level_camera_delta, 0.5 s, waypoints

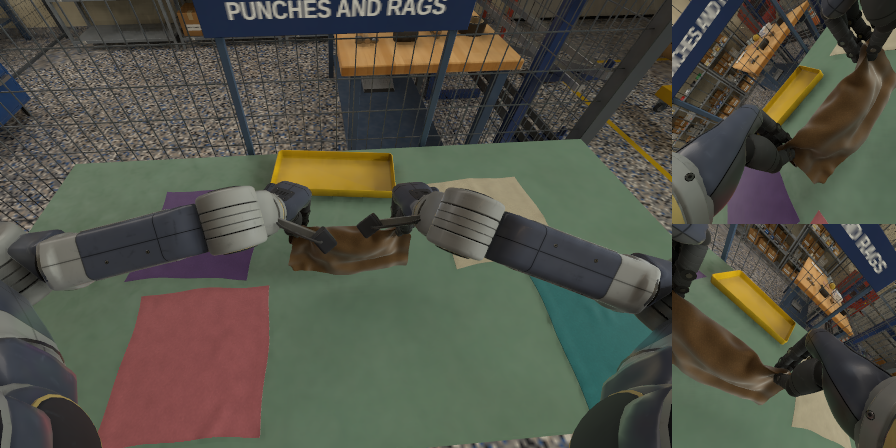R 120 455 350, 0 99 15, -9 -15 98, 1, tips 15 35 125, 21 51 126, 4 51 126, -12 47 122, -28 49 109. L -72 454 347, -2 99 16, -32 15 -94, 0, tips 16 -35 124, 22 -52 126, 3 -49 126, -13 -47 122, -28 -49 109. Base. Head 0 52. Camera 1452, 0 79 61, 100 0 0

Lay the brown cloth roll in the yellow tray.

R497501504499500499499t504533485i498480491m501491495r500500500l500500500 L496502505500500500499t503468485i496521490m502510495r500500500
